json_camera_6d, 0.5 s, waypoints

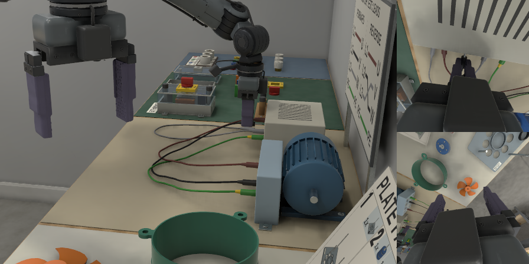R -135 -18 643, -1 94 35, -81 19 -55, 94. L 126 -29 1381, -1 94 34, -16 34 -93, 11. Base. Camera 513, 1 -94 -35
{"right": {"position": [-0.135, -0.018, 0.643], "rotation": [0.581, 0.290, -0.760, -0.814, 0.190, -0.550], "gripper": 0.094}, "left": {"position": [0.126, -0.029, 1.381], "rotation": [0.987, 0.069, -0.146, -0.161, 0.338, -0.927], "gripper": 0.011}, "base": [0.000, 0.000, 0.000]}

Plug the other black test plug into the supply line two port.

{"right": {"position": [-0.135, -0.018, 0.643], "rotation": [0.581, 0.290, -0.760, -0.814, 0.190, -0.550], "gripper": 0.094}, "left": {"position": [0.131, -0.027, 1.380], "rotation": [0.987, 0.069, -0.147, -0.161, 0.339, -0.927], "gripper": 0.000}, "base": [0.000, 0.000, 0.000]}
